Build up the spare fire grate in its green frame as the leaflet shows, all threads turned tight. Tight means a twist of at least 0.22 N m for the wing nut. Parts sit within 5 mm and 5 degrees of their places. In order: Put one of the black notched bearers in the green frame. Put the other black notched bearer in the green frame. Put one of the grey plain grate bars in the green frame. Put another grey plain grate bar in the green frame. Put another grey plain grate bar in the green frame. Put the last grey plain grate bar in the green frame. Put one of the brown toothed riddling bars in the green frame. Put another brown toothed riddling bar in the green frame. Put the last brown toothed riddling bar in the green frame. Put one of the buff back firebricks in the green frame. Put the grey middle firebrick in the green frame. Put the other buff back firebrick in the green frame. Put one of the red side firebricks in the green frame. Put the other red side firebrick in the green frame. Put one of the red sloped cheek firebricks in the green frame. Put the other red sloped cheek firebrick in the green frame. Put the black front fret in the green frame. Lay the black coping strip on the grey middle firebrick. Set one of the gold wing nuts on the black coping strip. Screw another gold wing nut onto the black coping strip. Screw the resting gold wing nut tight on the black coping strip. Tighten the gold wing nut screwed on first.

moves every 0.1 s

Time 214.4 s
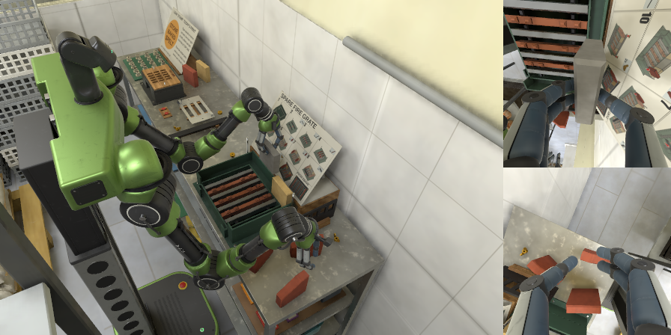C545 R548751402526595484448500415028t500477645i512522646m488522646e467762397 L518748526505597476588507547024t500521644i512480647m488480646e436748511

L498516500
L498519500t500480492i500519492
L498520500
L498520500
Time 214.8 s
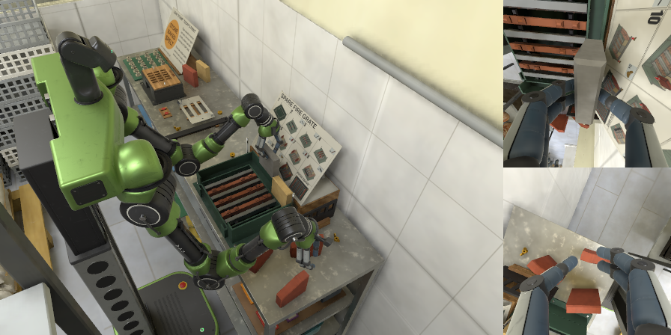C545 R548751402526595484448500415028t500477645i512522646m488522646e467762397 L518755525505597476588507547024t500521645i512480646m488480646e433751510

L498520500
L498520500
L499520500
L498520500
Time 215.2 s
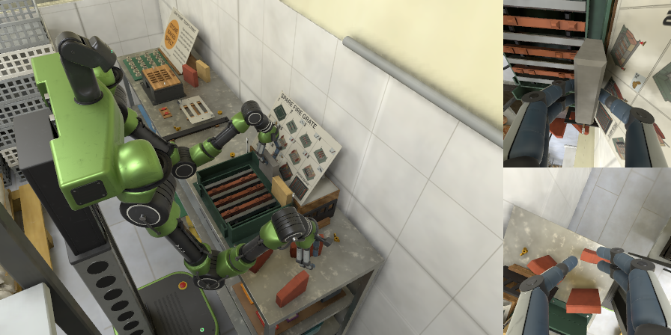C545 R548751402526595484448500415028t500477645i512522646m488522646e467762397 L518763525505597476588507547024t500521645i512480646m488480646e429754509

L498520500
L498520501
L498520501
L499518501
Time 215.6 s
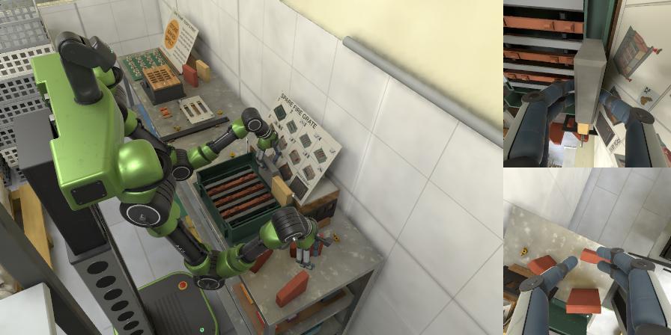C545 R548751402526595484448500415028t500477645i512522646m488522646e467762397 L518770525505597476588507547024t500521645i512480646m488480646e426756508

L499517500
L499513500
L499508500
hold
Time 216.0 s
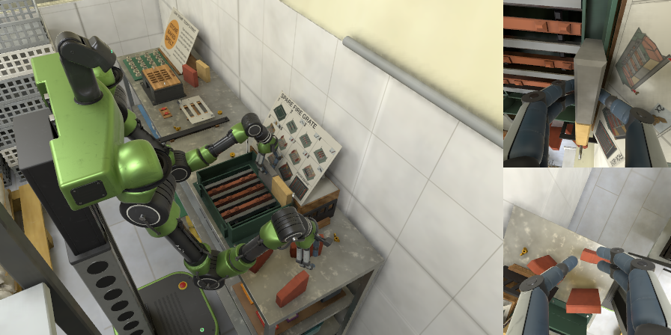C545 R548751402526595484448500415028t500477645i512522646m488522646e467762397 L518777525505597476588508547024t500521645i512480646m488480646e424757508

hold
hold
L498500500t500489497i500510497m500509497
Lt500499500i500500501m500501500
Lt500502500i500499500m500499500
